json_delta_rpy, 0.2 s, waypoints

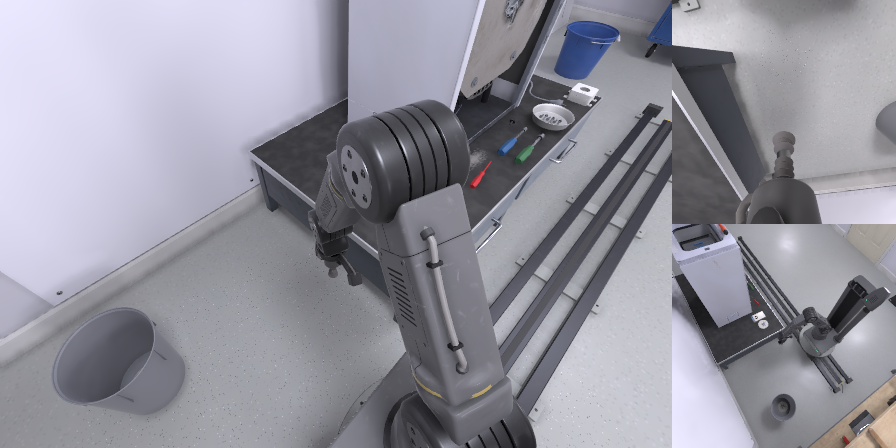R 427 -140 399, 0 0 -100, 0 100 0, 40. Base. Camera 123 144 1101, 45 -44 -77, -72 -70 -2

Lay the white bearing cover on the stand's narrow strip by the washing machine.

{"arm": {"position": {"x": -0.2, "y": 0.0, "z": 0.0}, "rotation": {"roll": 0.0, "pitch": 0.0, "yaw": -0.1}}, "base": {"forward": -1.2, "left": -63.0, "turn_left": -0.4}}
